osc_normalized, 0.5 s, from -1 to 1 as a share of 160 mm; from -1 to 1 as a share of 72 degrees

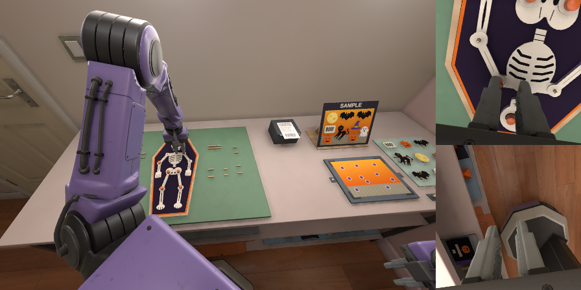R 399 -305 899, 0 1 -100, -78 -63 0, 22. L 405 463 849, 0 0 -100, -63 77 0, 22. Base. Head 35 48. Camera 114 45 1413, 55 39 -74, 58 -82 0

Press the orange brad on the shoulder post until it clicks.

[0.000, 0.000, 0.000, 0.000, 0.000, 0.000, 0.54, -0.004, -0.002, -0.119, 0.000, 0.000, 0.000, 0.54, 0.000, 0.000, 0.000, 0.000, 0.000]
